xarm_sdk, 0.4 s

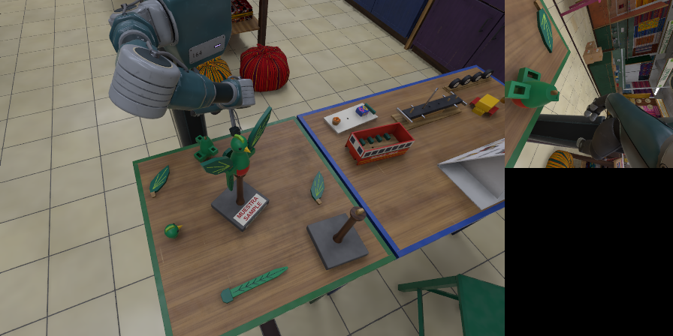R 170 -58 118, -54 31 -79, -57 -82 7, 41, tips 15 19 124, 24 75 125, 6 75 125, -10 40 66, -21 39 60. Base. Camera 776 -400 748, -42 40 -81, 66 75 3
arm.set_servo_cartesian([169.7, -57.5, 118.2, 174.9, 38.0, -38.2])
arm.set_gripper_position(367)
arm.move_thumb(15.0, 18.5, 124.5)
arm.move_index(23.7, 74.9, 125.4)
arm.move_middle(6.2, 75.1, 125.3)
arm.move_ring(-9.7, 40.3, 66.1)
arm.move_little(-21.4, 38.9, 59.6)
base.move(0.0, 0.0, 0.0)

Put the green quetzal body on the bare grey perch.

arm.set_servo_cartesian([195.3, -102.5, 114.4, 179.3, 36.6, -7.2])
arm.set_gripper_position(368)
arm.move_thumb(15.1, 18.4, 124.5)
arm.move_index(23.7, 75.1, 125.0)
arm.move_middle(6.2, 75.3, 125.3)
arm.move_ring(-9.8, 40.3, 65.2)
arm.move_little(-21.0, 38.9, 59.0)
